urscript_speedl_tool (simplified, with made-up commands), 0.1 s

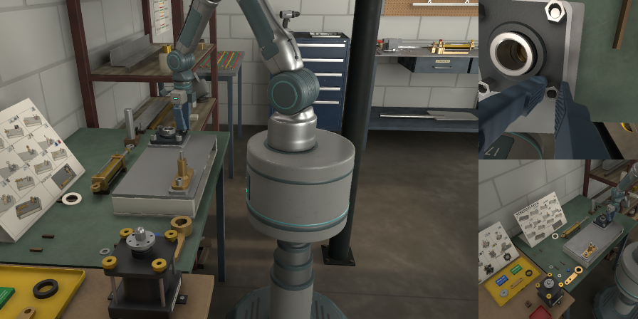R -206 510 1436, 0 100 0, 31 0 95, 18. Base. Camera 1441, 0 41 91, 100 0 0

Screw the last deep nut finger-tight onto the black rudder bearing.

speedl(in_tool([0.000, 0.000, 0.000, 0.00, 0.00, 0.00]), a=5)
rq_move(176)
set_base([0.000, 0.000, 0.00])
